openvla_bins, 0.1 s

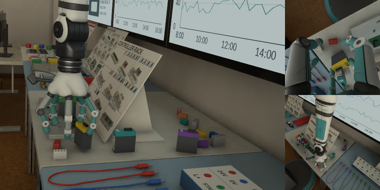R -198 83 901, -9 97 23, 86 -4 51, 98, tips 0 -53 147, 50 -16 146, 35 47 147, -35 48 147, -51 -16 146. Base. Camera 1160, 9 -97 -24

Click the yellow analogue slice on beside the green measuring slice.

128 125 127 128 128 128 133 128 128 128 128 128 128 127 127 128 129 127 128 128 128 128 128 128 128
